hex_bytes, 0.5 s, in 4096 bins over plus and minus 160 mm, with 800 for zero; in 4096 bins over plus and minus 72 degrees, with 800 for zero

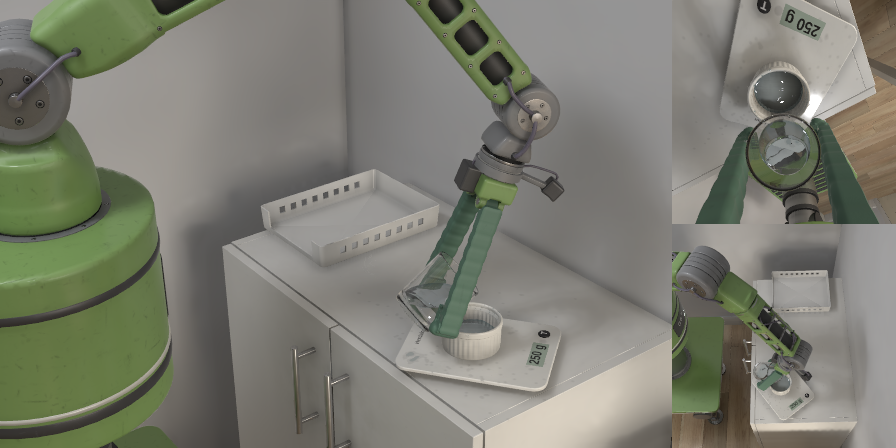R 118 847 1376, -36 93 -6, 17 0 -98, 81. Camera 937, -1 46 89, 100 3 0

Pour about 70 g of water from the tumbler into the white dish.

7F68058227FF7658008D5
